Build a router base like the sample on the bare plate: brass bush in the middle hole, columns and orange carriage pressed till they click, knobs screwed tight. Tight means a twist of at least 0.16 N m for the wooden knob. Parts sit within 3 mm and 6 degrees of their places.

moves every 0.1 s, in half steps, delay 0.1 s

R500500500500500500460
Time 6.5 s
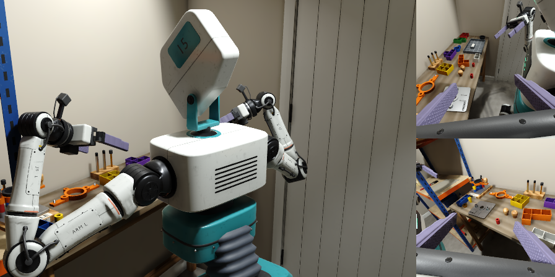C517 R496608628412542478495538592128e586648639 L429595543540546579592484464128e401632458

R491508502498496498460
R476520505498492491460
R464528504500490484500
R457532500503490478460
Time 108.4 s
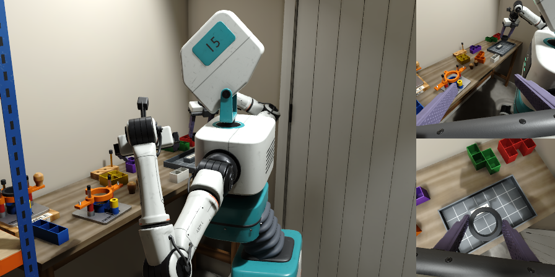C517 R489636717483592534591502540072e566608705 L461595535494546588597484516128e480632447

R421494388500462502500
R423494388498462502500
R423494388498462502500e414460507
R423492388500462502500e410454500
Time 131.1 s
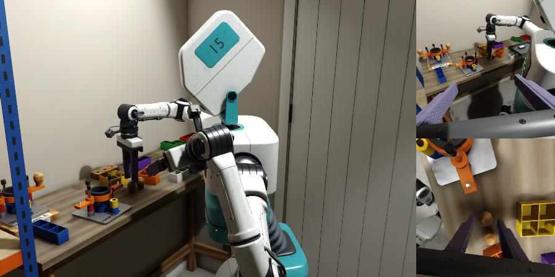C517 R428658635500600500441500580050e474601694 L479595511462546580585484550128e528632436

R500538500
R500522500
hold
hold
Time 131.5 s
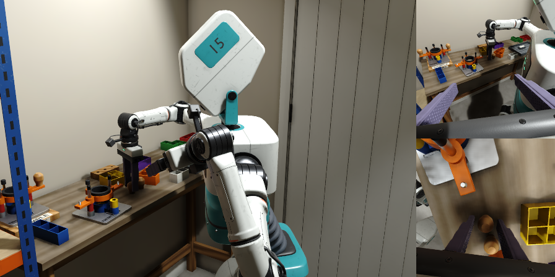C517 R428666635500600500441500580050e474603694 L479595511462546580585484550128e528632436

R500500500500500500460
R500500500500500500460
R500500500500500500460
R500500500500500500460
R500500500500500500490
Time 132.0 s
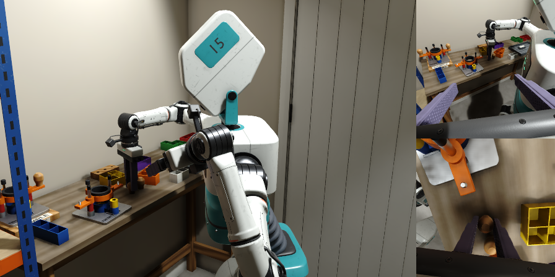C517 R428666635500600500441500580032e474603694 L479595511462546580585484550128e528632436

R500500500500500500490
R500500500500500500490
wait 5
R500478500
R500450500e497478495
R498420500e497468495
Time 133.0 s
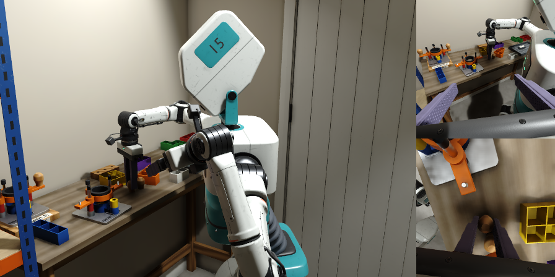C517 R427662635500600500441500580032e474603694 L479595511462546580585484550128e529632436

R498400500e492466490
R497392493500492498500e485464484
R495396487500482498500e479460477
R488420473500464500500e469462466
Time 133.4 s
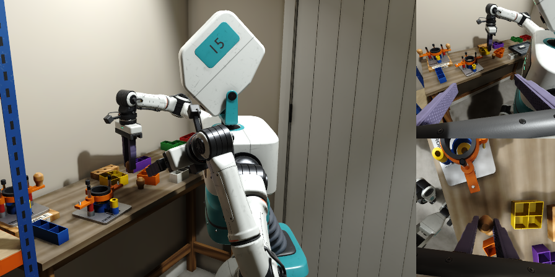C517 R427641634500600500437500578032e472595692 L479595511462546580585484550128e529632436

R481450459500444500500e469462464
R473476449500428500500e465466457
R470490442500420500500e465470455
R469496440500416502500e464474451
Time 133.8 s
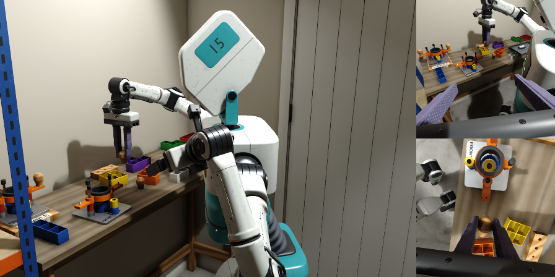C517 R422631625501600500410501543032e465587684 L479595511462546580585484550128e528632436

R469496440500414502500
R469496440500414502500
R469496438500416500500e467486445
R469496438500416500500e474478445
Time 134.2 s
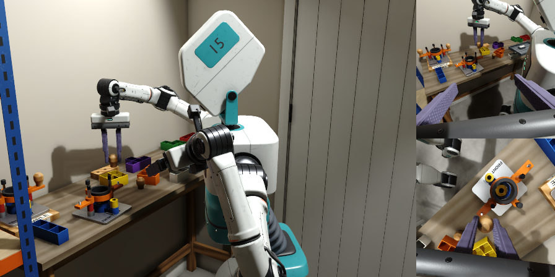C517 R416630611500600500402500479032e457584672 L479595511462546580585484550128e529632436

R469494440498414502500e474488445
R471496440498414502500
R471496440500414500500
R469494440500414502500
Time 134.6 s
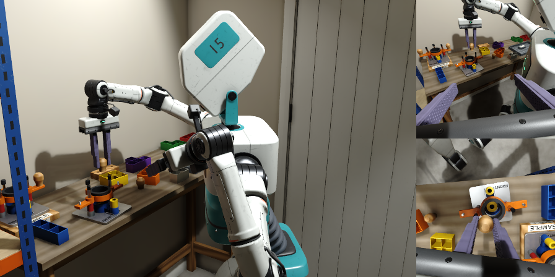C517 R409629598501600500434500425032e451581660 L479595511462546580585484550128e529632436

R469496440500414502500
R469496440500416502500
R471496440500416502500
R472498442500418502500
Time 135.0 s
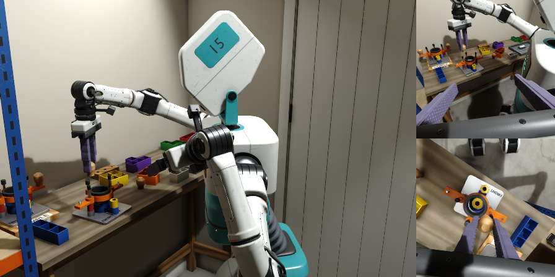C517 R402628585501600500493500400032e445582644 L479595511462546580585484550128e528632436

R474506445500424502500
R477532456500438500500
R482556469500454500500
R489564483500474502500
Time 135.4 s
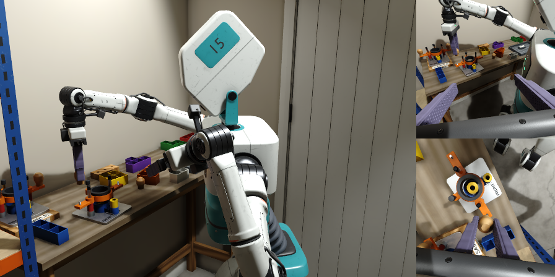C517 R397632574501600500543500410032e443584630 L479595511462546580585484550128e528632436

R495558493500490502500
R500540498
R500524500
R500510500
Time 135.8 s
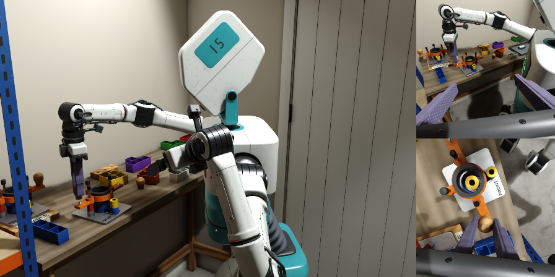C517 R396643572500600500550500414032e442590630 L479595511462546580585484550128e529632436

R500504500500500500500
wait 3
R500502502
R502508502500498500500
R502512502
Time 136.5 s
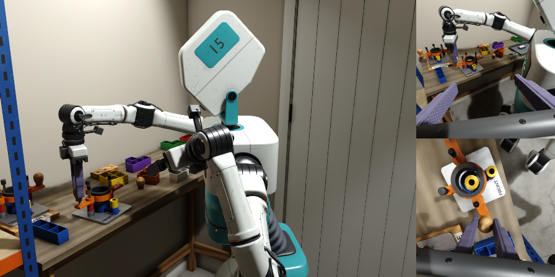C517 R396644572500600500550500414032e441591630 L479595511462546580585484550128e529632436

R500512500
R500510500
R500512500
R500508500
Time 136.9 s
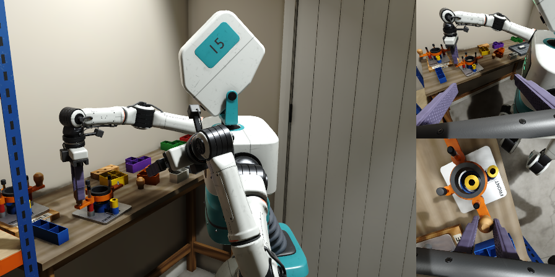C517 R396647572500600500551500414032e441592631 L479595511462546580585484550128e529632436

R500504500
hold
hold
R500502500500544500508
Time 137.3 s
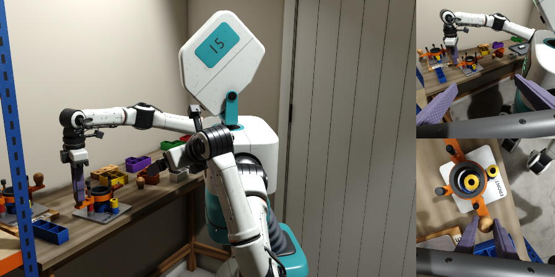C517 R396648572500600500551500414032e441593631 L479595511462546580585484550128e529632436

R500502500500588500500e502490500
R500502500500604500500
R500502500500604500500
R500502500500604500500
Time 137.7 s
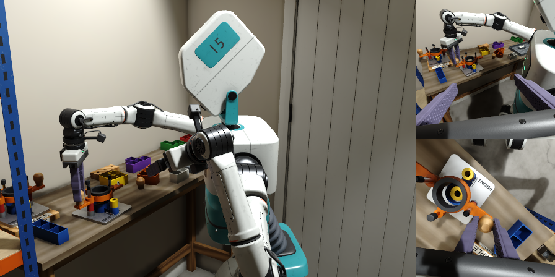C517 R396648572500600500492500400032e441591631 L479595511462546580585484550128e528632436

R500502502500604500500
R500502502500604500500
R500502502500604500500
R500502502500604502500
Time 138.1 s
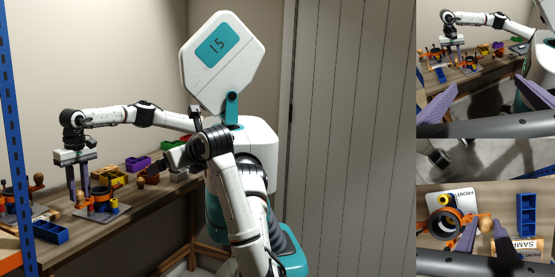C517 R396648572500600500424500435032e442590631 L479595511462546580585484550128e529632436

R500504502500604502500
R500502502500604500500
R500502502500604500500
R502502502500602500500
